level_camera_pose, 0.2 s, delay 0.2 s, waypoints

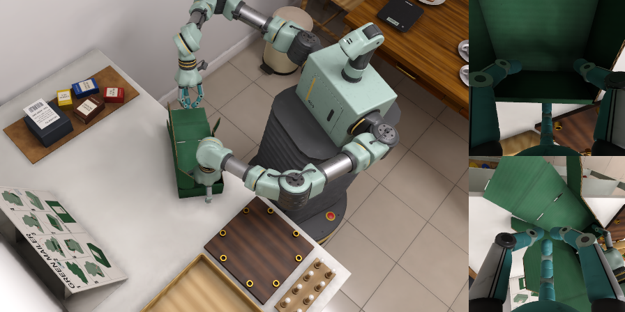R -9 1337 969, 9 93 -36, 38 -37 -85, 11, tips 0 -14 147, 12 7 147, -12 7 147. L 61 1442 694, -1 100 -1, 74 2 67, 84, tips 0 51 147, 42 -24 147, -44 -26 147. Base. Camera 1489, 10 86 49, 99 -11 0
R498834492509593464538463415011t500500500i500500500m500500500 L515861423499600499574502567084t500500500i500500500m500500500 B500500500

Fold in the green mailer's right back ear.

R493836495510591460531459414012i501500500 L512861424501600498576501565100t500507500i508496499m493497499
